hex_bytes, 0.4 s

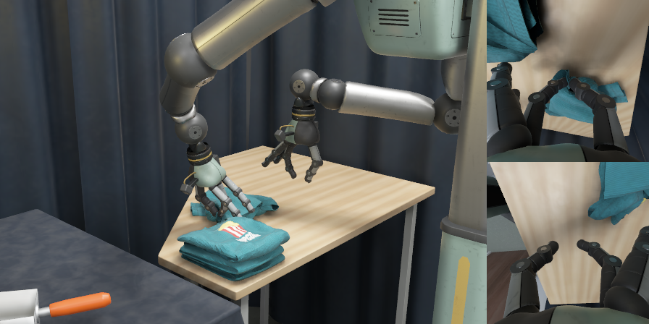R 154 481 1497, -1 100 -1, -74 0 68, 29, tips 0 -24 145, 23 103 129, 0 22 146, -23 102 129. L -59 554 1423, 25 95 18, -81 11 58, 0, tips 0 11 145, 23 -88 140, 0 -6 148, -23 -88 140. Base. Camera 1353, 0 29 96, 100 -1 0

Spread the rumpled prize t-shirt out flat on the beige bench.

800800800800800800C688008008008008008008008008008008008007787D36607528F5803FFF80083481A80083281B8007BF834800853831800800800
